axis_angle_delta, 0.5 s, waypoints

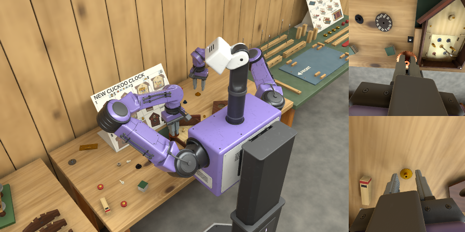R 622 -346 896, 0 0 -100, -87 -50 0, 38. L 328 77 1009, 1 1 -100, -10 -99 -1, 11. Base. Camera -563 742 2031, 61 -46 -64, -63 -77 -5

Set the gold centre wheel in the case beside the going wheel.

right position: 0.0 0.0 0.0
left position: -3.4 -11.9 2.9; rotation: -0.07 0.05 -1.00 6.2; gripper: 0.0
base: 0.0 0.0 0.0
